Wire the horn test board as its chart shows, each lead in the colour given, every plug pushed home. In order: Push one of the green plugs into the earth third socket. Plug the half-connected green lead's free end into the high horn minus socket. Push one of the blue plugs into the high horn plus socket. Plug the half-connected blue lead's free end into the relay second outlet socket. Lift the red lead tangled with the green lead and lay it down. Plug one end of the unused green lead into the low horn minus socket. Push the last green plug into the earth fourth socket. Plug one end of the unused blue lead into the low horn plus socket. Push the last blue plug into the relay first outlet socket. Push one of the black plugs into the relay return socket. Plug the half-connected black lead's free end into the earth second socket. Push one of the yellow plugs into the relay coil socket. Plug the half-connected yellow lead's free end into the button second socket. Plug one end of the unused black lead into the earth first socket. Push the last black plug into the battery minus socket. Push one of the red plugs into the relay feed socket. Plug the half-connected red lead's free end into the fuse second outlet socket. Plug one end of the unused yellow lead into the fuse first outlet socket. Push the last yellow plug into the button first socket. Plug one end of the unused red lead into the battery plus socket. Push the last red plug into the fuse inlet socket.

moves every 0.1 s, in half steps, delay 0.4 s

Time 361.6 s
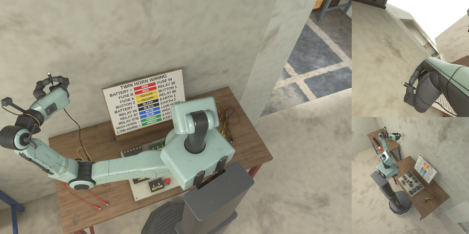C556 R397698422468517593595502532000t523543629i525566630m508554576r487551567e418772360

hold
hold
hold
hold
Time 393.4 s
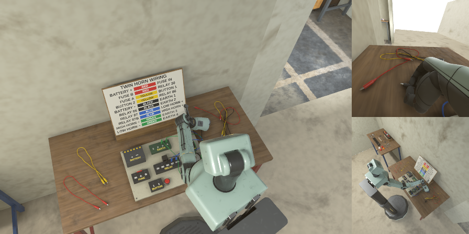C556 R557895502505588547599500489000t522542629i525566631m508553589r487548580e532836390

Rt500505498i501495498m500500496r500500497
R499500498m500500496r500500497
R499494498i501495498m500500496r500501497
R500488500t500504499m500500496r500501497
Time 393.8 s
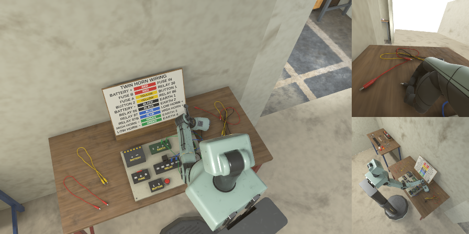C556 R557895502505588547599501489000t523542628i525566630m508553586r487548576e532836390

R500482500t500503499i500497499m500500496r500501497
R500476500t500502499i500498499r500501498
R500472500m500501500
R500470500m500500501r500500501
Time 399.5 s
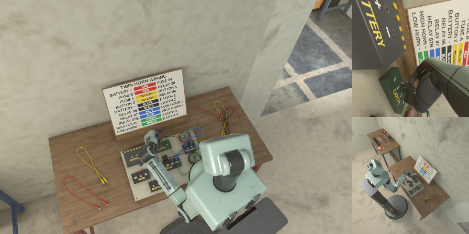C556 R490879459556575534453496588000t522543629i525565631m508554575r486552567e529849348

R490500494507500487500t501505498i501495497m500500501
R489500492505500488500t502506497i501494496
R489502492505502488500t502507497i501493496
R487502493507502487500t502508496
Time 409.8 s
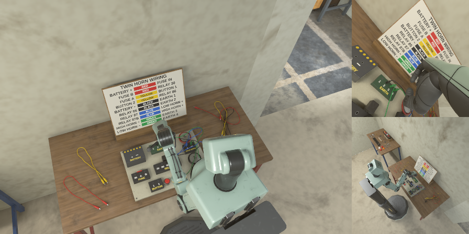C556 R499844449522597512464497593009t522536628i524576630m508553589r487548580e529848359

R503500501 B500500440
B500500437
B500500434
B500500432
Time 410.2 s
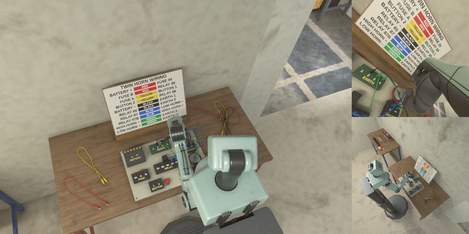C556 R521844455524597509479497598009t522536628i524576630m508553589r487548580e536848361

B500500432
B500500432
B500500432
B500500432
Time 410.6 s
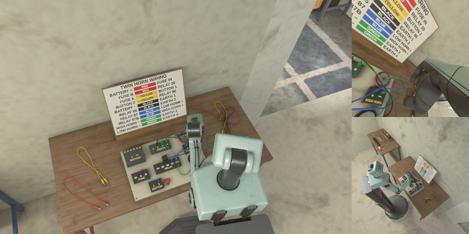C556 R548844458525597504499497600009t522536628i524576630m508553589r487548580e544848363

B500500433
B500500435
B500500438
B500500441
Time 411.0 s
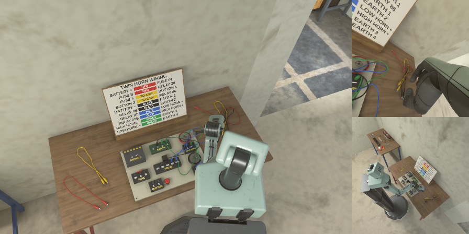C556 R577844455525597498520497598009t522536628i524576630m508553589r487548580e553848363

B500500445
B500500449
R498500501 B500500453
B500500458
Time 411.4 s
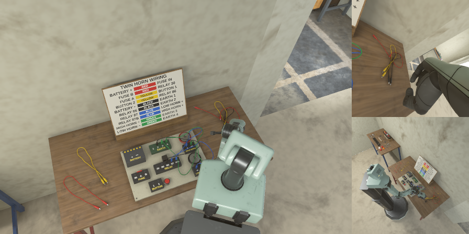C556 R602844447525597493538497592009t522536628i524576630m508553589r487548580e561848361

B500500463
B500500469
B500500475
R498500501 B500500481
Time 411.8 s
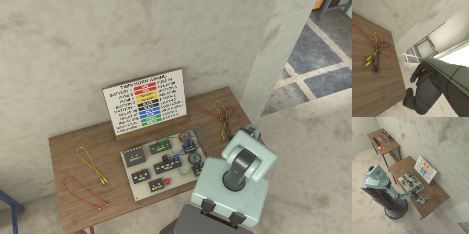C556 R619844438523597490551497586009t522536628i524576630m508553589r487548580e567848359

B500500487
R498500501 B500500493
B504500498
B514500500
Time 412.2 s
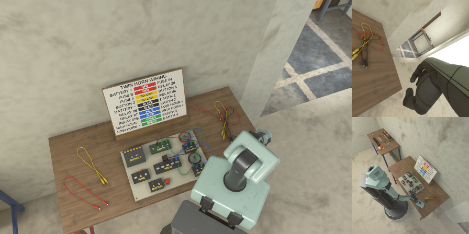C556 R628844431523597488558497581009t522536628i524576630m508553589r487548580e570848357

B527500501
B539500501
B548500500
B552500500
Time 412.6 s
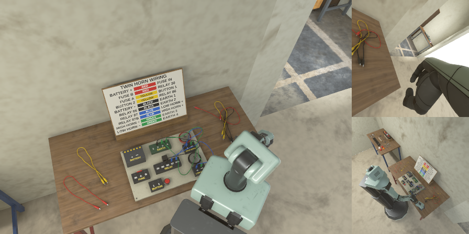C556 R630844432523597488559496581009t522536628i524576630m508553589r487548580e571848359

B551500500
B545500500
B537500499
B526500499
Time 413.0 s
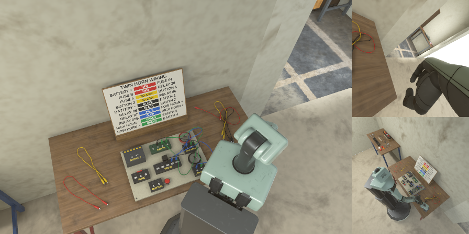C556 R641845450523597488559497581009t522536628i524576630m508553589r487548580e581848376

B513500500
hold
hold
hold
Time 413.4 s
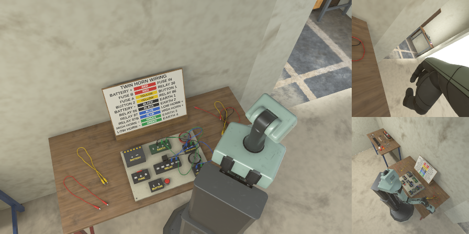C556 R650845464522597487559497581009t522536628i524576630m508553589r487548580e590848390

hold
hold
hold
hold
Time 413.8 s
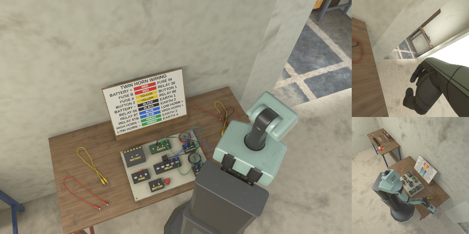C556 R650844464523597488559496581009t522536628i524576630m508553589r487548580e591848391

R491502500501494502500t500499500i500501500
R485508506504486503500t500498500i500502500
R473518509505476504500
R462524513506466508500
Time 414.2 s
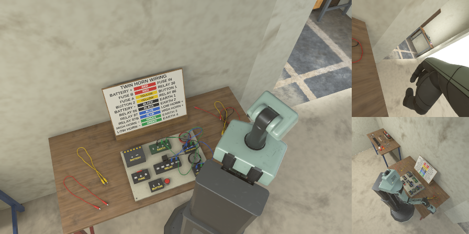C556 R650844464522597488559497581009t522536628i524576630m508553589r487548580e591848391

R451528514508456512500
R444532518509450513500
R440536520507446514500
R440536520508446516500
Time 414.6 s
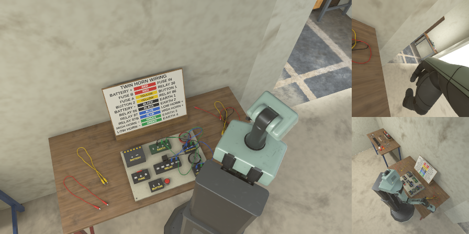C556 R644848467520598494544496590012t522535628i524578630m508553589r487548580e588849386

R440538520507446517500
R440536520505446518500
R440536520500444518500
R441536521500444518500
